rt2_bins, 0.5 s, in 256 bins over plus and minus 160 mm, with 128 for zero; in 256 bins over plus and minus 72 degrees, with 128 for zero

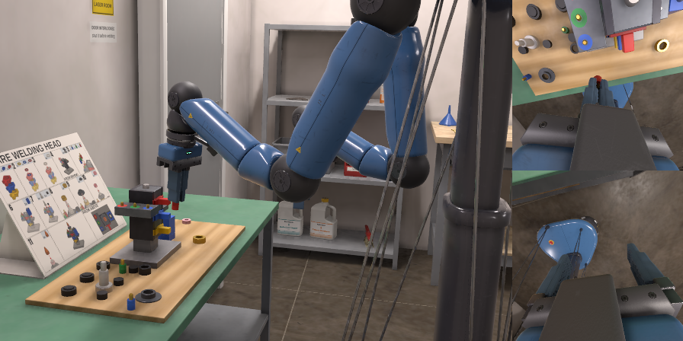R 292 -324 970, 0 0 -100, 0 -100 0, 94. L 522 25 1046, 11 -4 -99, -38 -92 0, 6. Base. Camera 33 1277 1395, 23 -95 -21, -97 -24 3

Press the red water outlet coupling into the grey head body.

0 128 128 128 128 128 128 0 209 130 148 132 138 128 255 128 128 128
